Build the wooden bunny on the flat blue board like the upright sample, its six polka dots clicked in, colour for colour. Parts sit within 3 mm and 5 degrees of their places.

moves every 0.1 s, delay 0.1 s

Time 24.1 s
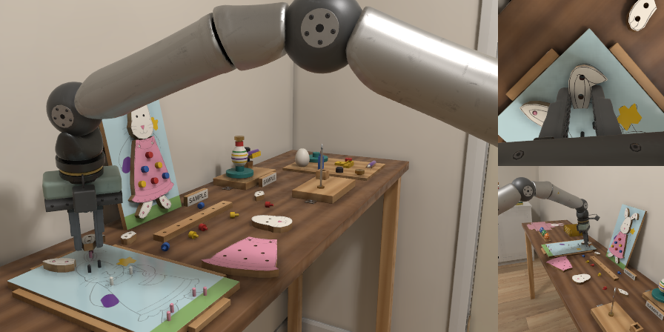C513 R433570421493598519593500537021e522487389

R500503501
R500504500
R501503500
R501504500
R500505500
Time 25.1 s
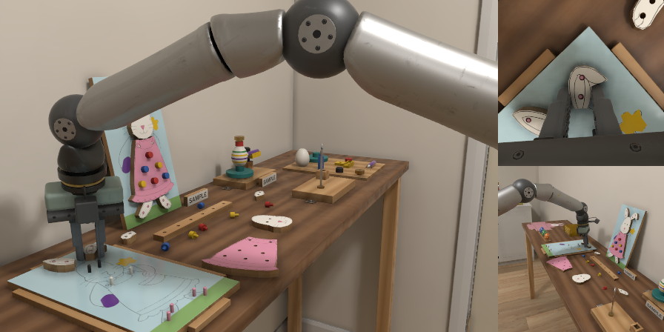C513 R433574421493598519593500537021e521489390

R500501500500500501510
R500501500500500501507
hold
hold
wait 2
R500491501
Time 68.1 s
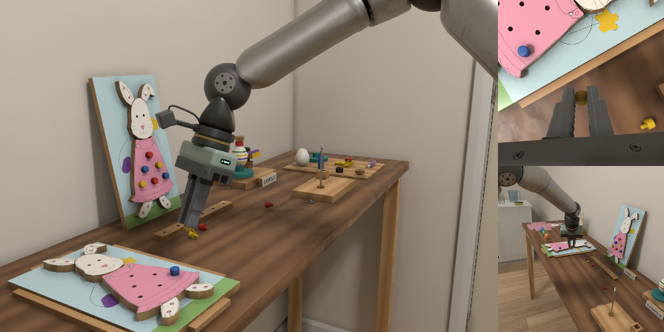C513 R473561418467591476440500580012e571466432

R483496442478481522500
R483498445478482520500
R485501449478483517500
R488506461482487512500
R492510476488492508500
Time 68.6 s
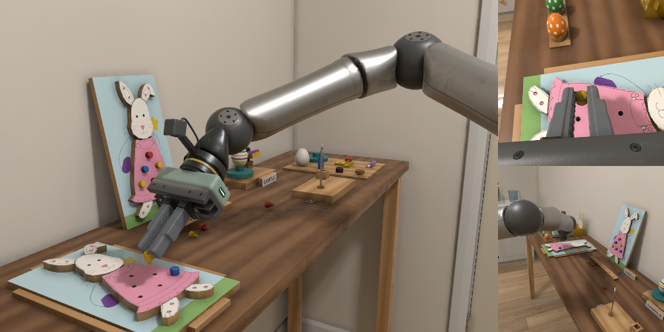C513 R464560388455558432417500555012e574497453

R497507488494496504500
R499503497
hold
hold
R501509500
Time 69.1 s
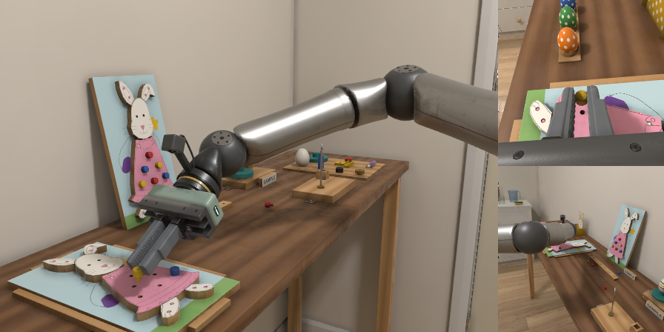C513 R462562383456550425414500551012e571511456

R501516499
R500513499
R500508500500500499500
R500508501
R500509500
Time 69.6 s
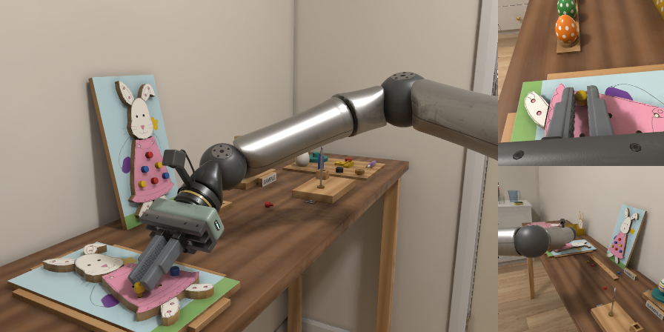C513 R463568383456550425414501551012e571514456

R501510500
R500511500
R500509500
hold
hold
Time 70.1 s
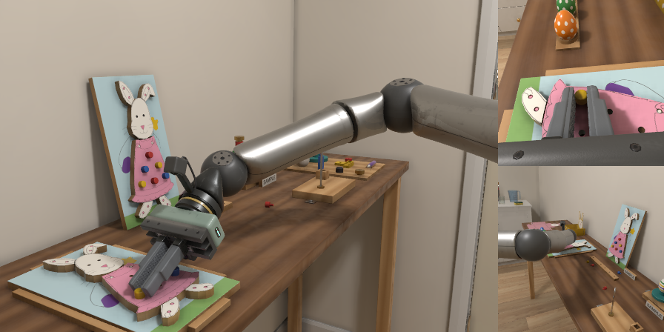C513 R463570383456549425414500551012e570517457

R500505500
R500502500501500499510
R500501500501500499508
hold
hold
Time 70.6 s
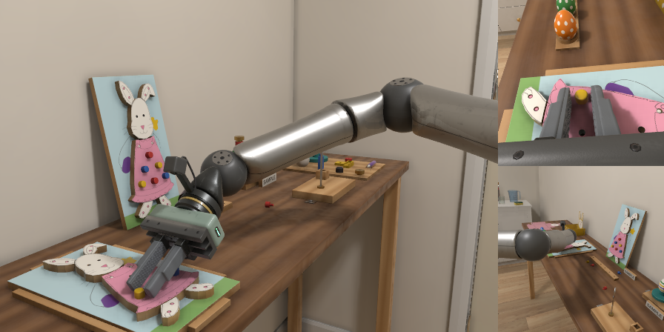C513 R463570383456549425414501551020e571517457

hold
hold
R501494501
R502487504501501499500
R506486514504504498500
R511491527508508495508
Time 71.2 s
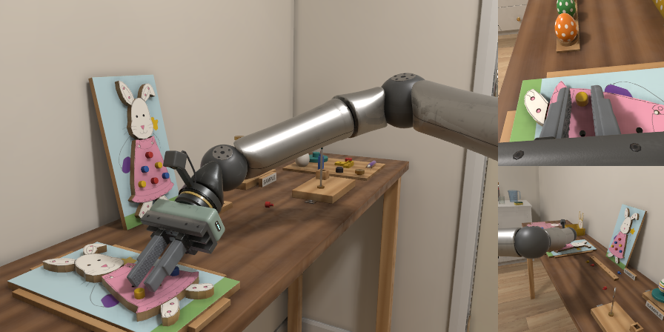C513 R463567384456550426414501552020e571513457

R517495540511513492500
R520497549514516489500
R522498555515518487500
R523499556514519485500
R523499556513520484500
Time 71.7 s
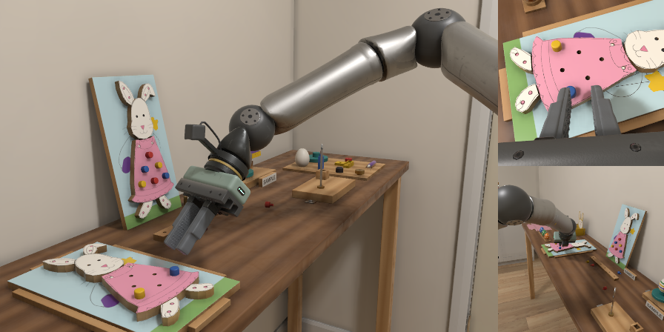C513 R473564407450572451430501572020e583484450

R523500556512520483500e499456467
R523501556511519482500e493468471
R523502557510519481500e487477474
R522502556508520480500e482487479
R523502556507520479500e479497487
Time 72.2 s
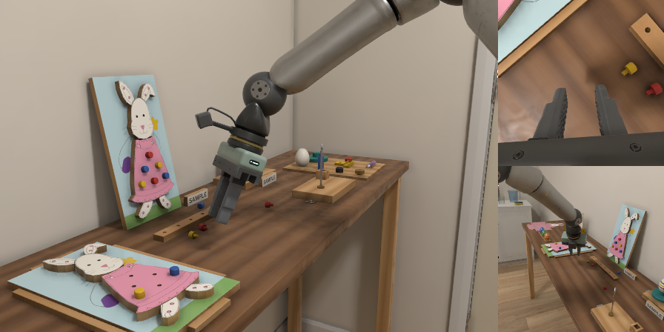C513 R486564439466593486463501593028e582462434

R523504556505520479500
R522504556503520478500
R522506557502520478500
R522507556500519478500
R522508553498519479500
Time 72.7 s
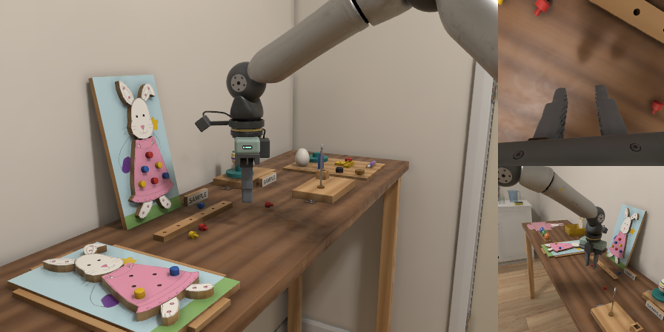C513 R499565470504600499501501600028e569467433

R520509548498517481500
R515510535498512486500
R509510521498508491500
R504507509
hold
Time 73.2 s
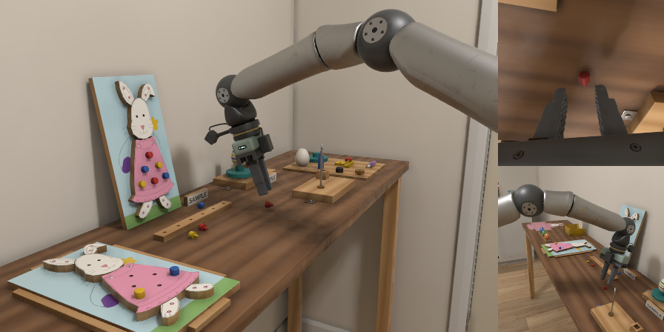C513 R509569493532594490529500596028e556490441

hold
hold
hold
R500500500
R501505500500500500496
R502513499500499500500
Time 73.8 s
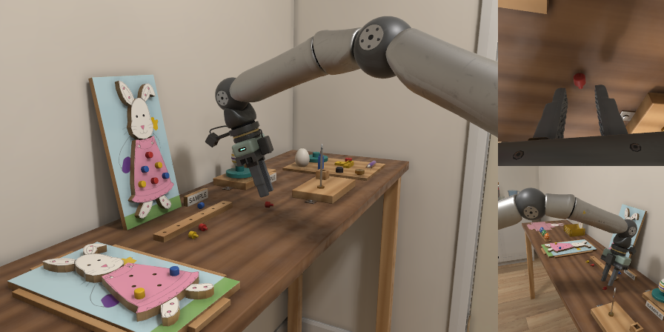C513 R509570493532594490529500596028e556491441

R503516498
R502513499
R500508500
R499505500
hold
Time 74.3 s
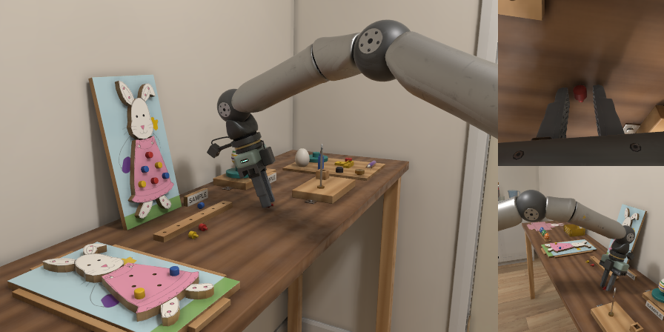C513 R510576493532594490529500596024e556493442

hold
R500500500500500500476
hold
hold
hold
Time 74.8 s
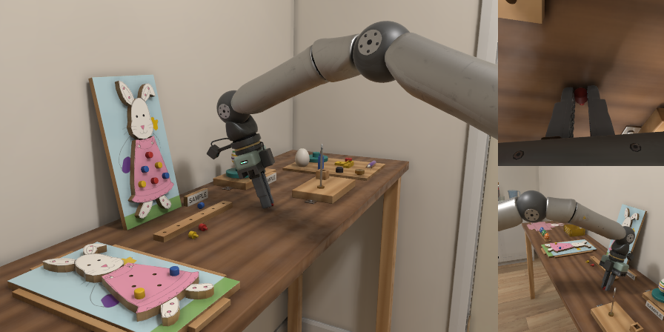C513 R510577493532594490529500596013e556493442

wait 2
R498495497500498500500
R496490492500496500500
R491492483500491500500e500488495
R487497477500487499500
R487501477500487499500
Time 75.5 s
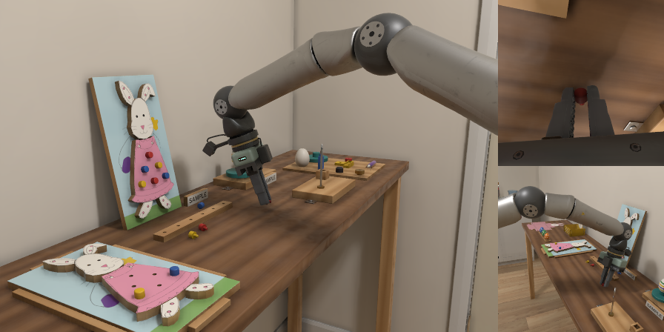C513 R508574489533594493521500598013e556489440

R488504480500489500500
R493507487500493501500
R496507494
R499505498500499500500
hold
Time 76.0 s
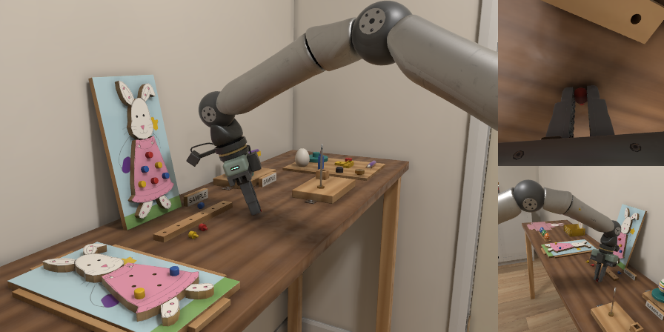C513 R503576480534594499505500600013e554486437

hold
hold
R500500500500500500516
hold
hold
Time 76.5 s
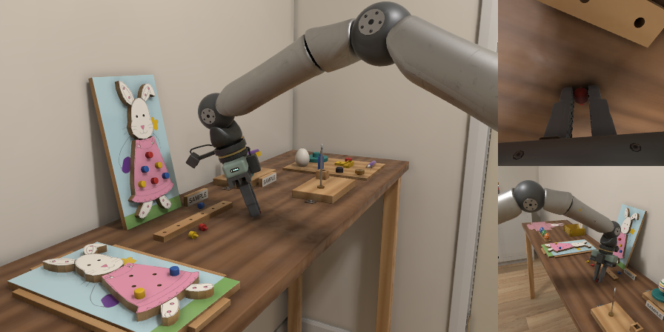C513 R503577480534594499504500600029e553486437

hold
R500500500500500499500
R499498500499500495500
R497496500499500490500
R496499500500500489500
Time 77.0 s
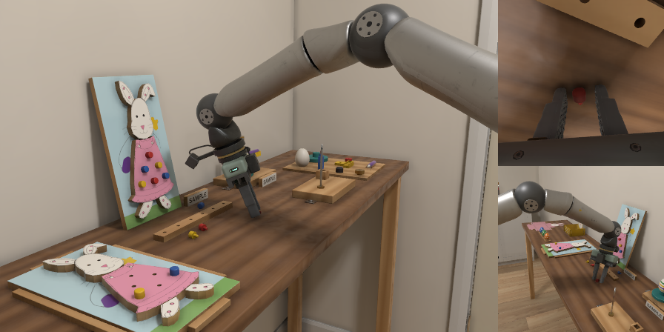C513 R502576480537593498504500600029e552488437

R497502500500500490500
R499502500500499494500
hold
hold
R500501500500500500496
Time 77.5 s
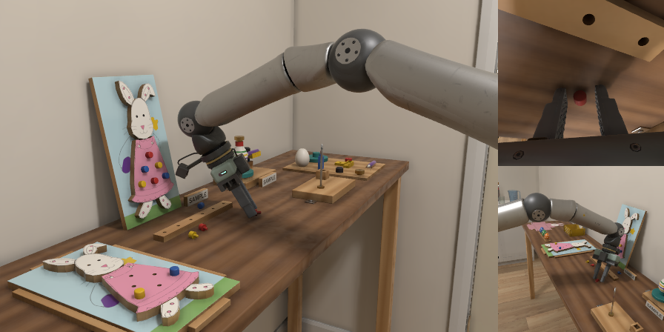C513 R501576480550587498503500600029e544496435

hold
hold
hold
R500500500500500500476
hold
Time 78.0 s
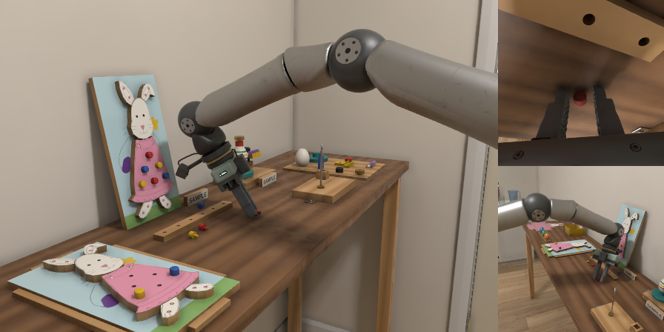C513 R501576480550587498503500600013e544496435

hold
hold
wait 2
R498492497500500501500
R495485492500498503500
R488482479500494510500
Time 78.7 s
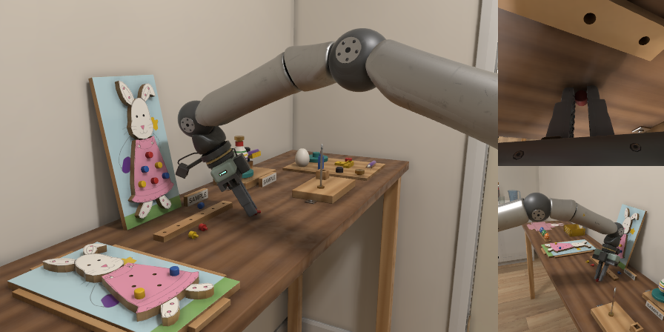C513 R501575479549587498503500600012e544495434

R482483466499490517500
R477483457498487523500
R473485451496485527500e536453491
R472487448494485528500e537463495
R472489448492484528500
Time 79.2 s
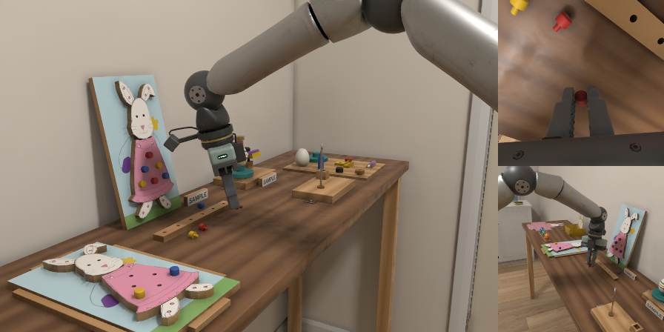C513 R490566460517599503482500598012e557471429

R471490448490483528500
R471491448488483528500
R471493448486483527500
R471494448485484526500
R470495448483484526500e516544544
